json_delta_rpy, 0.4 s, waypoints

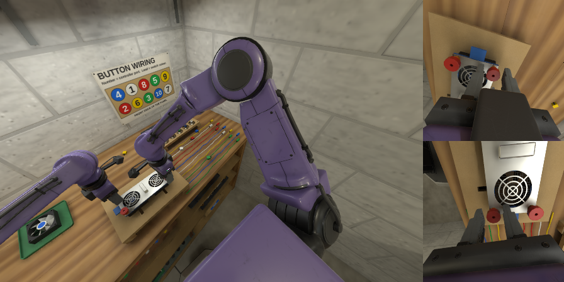R 462 -93 96, 0 -1 -100, 97 24 0, 36. L 508 96 96, 0 0 -100, 97 24 0, 36. Base. Camera 112 -50 630, 53 -44 -72, -63 -77 0

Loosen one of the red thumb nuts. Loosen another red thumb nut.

{"right": {"position": {"x": -0.3, "y": -0.4, "z": -0.2}, "rotation": {"roll": -0.1, "pitch": -0.1, "yaw": -2.9}, "grip": 0.00}, "left": {"position": {"x": 0.3, "y": -1.0, "z": -0.1}, "rotation": {"roll": -0.3, "pitch": -0.3, "yaw": -3.1}, "grip": 0.00}}
